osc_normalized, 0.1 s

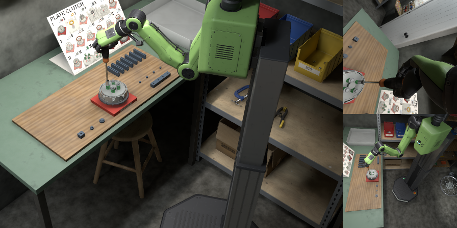R 548 -197 1161, 33 -47 -82, 82 57 0, 29, tips 15 21 124, 23 66 125, 6 64 126, -10 40 66. Base. Camera -8 1325 2317, 12 -72 -69, -98 -20 4

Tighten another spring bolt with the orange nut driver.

[0.000, 0.000, 0.000, 0.000, 0.000, 0.000, 0.77, 0.001, 0.040, -0.019, -0.001, -0.016, -0.007, -0.006, -0.021, -0.006, 0.000, -0.006, -0.006, 0.000, 0.000, 0.000]
